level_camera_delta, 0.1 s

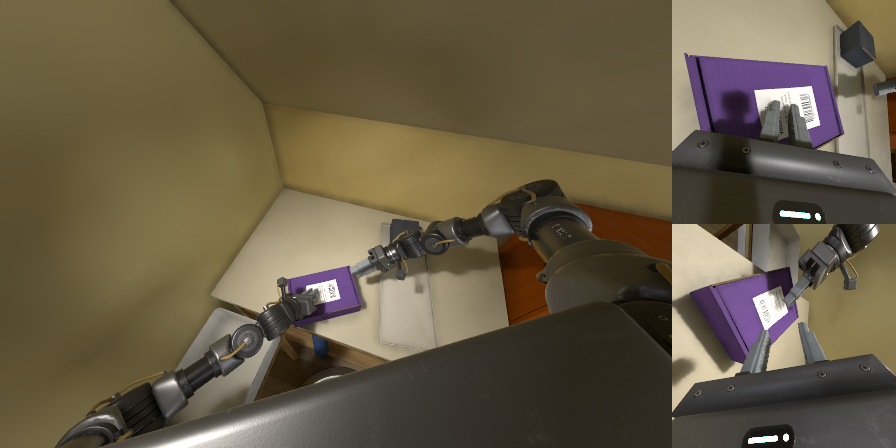R 72 697 349, -84 50 -22, -49 -87 -11, 40. L -81 773 308, 42 64 65, 90 -39 -20, 13. Base. Camera 875, 0 78 62, 100 0 0

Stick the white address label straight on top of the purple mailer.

R526466506499500501540 L513502501513484524500 B500500500
